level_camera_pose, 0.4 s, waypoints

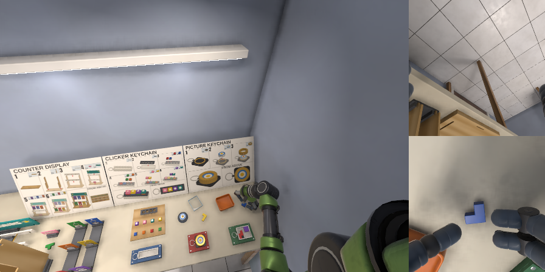R 228 903 400, 0 100 0, 79 0 -61, 27, tips 0 -23 129, 12 21 130, -12 22 130. L -583 775 -125, -33 94 -5, -49 -22 -84, 126, tips 0 75 145, 12 -74 147, -12 -74 147. Base. Camera 1751, 0 69 72, 100 0 0
R557726350500600500579500439027t500500500i500500500m500500500 L354694219467594495451478416126t500500500i500500500m500500500 B500500500

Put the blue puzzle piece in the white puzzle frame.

R557731350500600500580500440027t500501500
